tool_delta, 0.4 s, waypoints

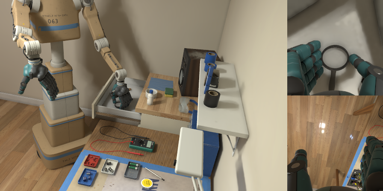R -524 843 1350, 0 100 1, 100 0 2, 156, tips 0 -96 181, 43 93 184, 14 93 184, -14 93 184, -43 93 184. L -83 1218 1869, 1 100 0, -80 1 60, 75, tips 0 52 180, 43 -49 183, 14 -49 183, -14 -49 183, -43 -48 183. Camera 1973, 5 52 86, 100 -9 0

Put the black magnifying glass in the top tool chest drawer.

R500500500i500500500m500500500r500500500l500500500 L500499500500500500505t500503500i500498500m500498500r500498500l500498500
